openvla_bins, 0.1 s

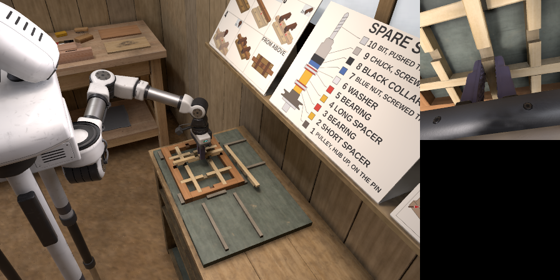R -36 62 1375, 3 82 57, -39 -52 76, 16. Base. Camera 1770, 0 -78 -63

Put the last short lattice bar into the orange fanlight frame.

128 128 128 128 128 128 0 128 128 128
